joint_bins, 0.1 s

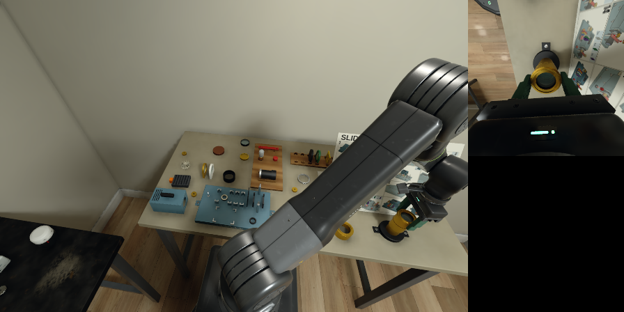R joints 52 54 73 0 54 33, 361 -497 104, -1 0 -100, 100 9 -1, 59. Torso joints 526. Base. Camera -88 11 751, 70 12 -70, 17 -99 0

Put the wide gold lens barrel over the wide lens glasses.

128 128 128 129 128 169 113 128 128 128 128
